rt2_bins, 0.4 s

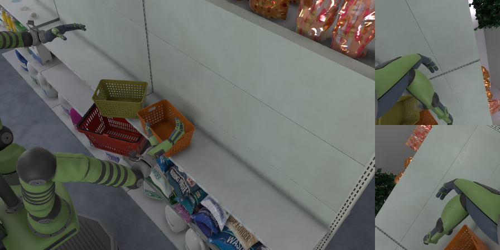R 570 -331 718, 65 75 14, 72 -67 19, 105, tips 15 -19 143, 23 101 144, 6 101 144. L 591 376 808, 39 -91 11, -92 -38 10, 118, tips 15 27 141, 23 -110 144, 6 -110 144. Camera 28 -1091 1658, 46 52 -72, 74 -67 -1

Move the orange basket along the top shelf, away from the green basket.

0 160 148 105 78 148 126 90 128 135 128 128 115 128 128 116 128 128 128 128 128 128 128 0 128 128 128 128 128 128 128 128 128
